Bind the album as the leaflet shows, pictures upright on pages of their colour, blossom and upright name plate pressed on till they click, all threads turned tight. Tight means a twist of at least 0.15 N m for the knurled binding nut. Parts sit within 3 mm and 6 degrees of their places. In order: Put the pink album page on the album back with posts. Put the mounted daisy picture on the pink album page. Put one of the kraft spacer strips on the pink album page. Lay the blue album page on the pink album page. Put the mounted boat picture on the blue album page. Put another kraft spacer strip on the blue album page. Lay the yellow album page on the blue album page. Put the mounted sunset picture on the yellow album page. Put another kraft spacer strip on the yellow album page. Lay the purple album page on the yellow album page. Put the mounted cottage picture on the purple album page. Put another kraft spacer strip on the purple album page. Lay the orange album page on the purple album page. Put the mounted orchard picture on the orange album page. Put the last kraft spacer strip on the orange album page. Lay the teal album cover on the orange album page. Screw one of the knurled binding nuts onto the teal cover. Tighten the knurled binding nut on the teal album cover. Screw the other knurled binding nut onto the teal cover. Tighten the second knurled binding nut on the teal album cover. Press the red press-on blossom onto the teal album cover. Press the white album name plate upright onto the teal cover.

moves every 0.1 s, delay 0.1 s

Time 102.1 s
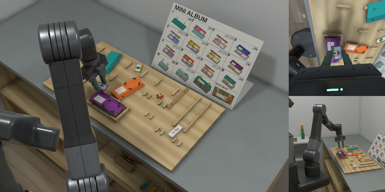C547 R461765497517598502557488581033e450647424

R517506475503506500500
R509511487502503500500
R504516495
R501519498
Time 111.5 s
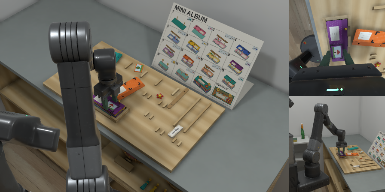C547 R467774488500600500565500576041e455648425

R512474502500492500500
R523484504500484500500
R539494507500474500500
R552501510500465500500
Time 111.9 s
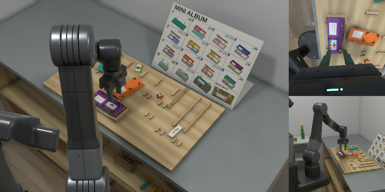C547 R476766490499600500545500589023e459646422

R559507512500460499500
R561511513500457499500
R562515513500457499500
R562517512500457499500
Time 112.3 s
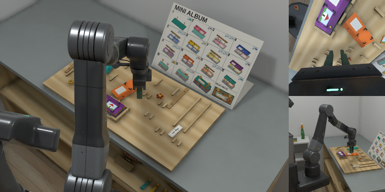C547 R499769495499600500493500600023e467650430

R561518512500457499500
R558518512501459500500
R549516509501466500500
R537513506500474499500
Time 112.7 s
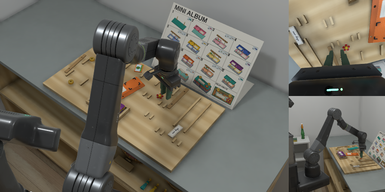C547 R526778500499600500434499575023e484661443

R521508504500484499500
R508504502500493499500
R501501500
hold
